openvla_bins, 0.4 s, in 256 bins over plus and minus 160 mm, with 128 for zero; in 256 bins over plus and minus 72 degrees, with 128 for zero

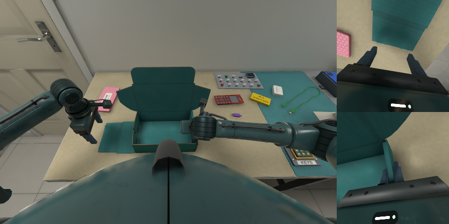R 100 62 601, -1 9 100, 100 -2 1, 9. L -284 73 558, -1 61 79, 6 79 -61, 84. Base. Head 0 52. Camera 538, 0 -62 -79

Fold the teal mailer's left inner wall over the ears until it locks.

128 128 128 128 128 128 16 117 141 147 129 119 135 253 128 128 128 128 128
